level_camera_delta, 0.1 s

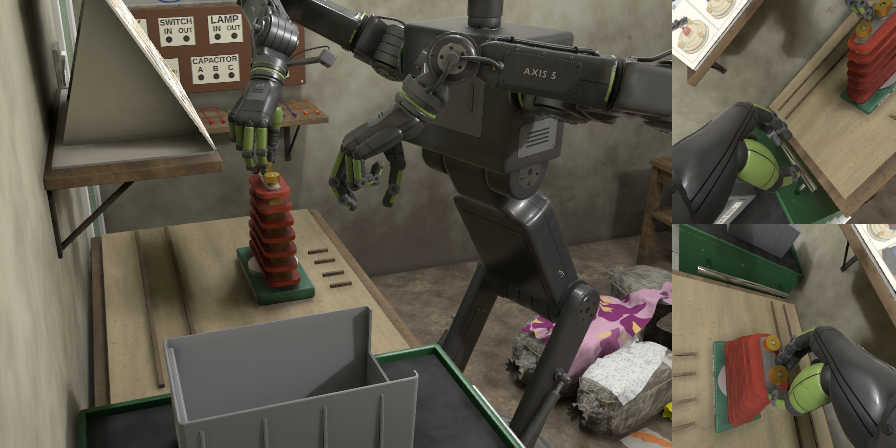R -127 408 1220, -1 100 2, -31 1 -95, 31, tips 15 24 125, 24 70 126, 6 70 126, -10 41 66, -22 40 59. L 44 376 962, 0 100 0, 100 0 4, 35, tips 15 -22 125, 24 -72 125, 6 -72 125, -10 -40 66, -21 -39 60. Base. Camera 630, 0 40 92, 100 1 0

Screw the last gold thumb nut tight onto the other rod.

R499501499499462499499t500500500i500500500m500500500r500500500l500500500 L500500500500500500499t500500500i500501500m500500500r500500499l499500499 B500500500
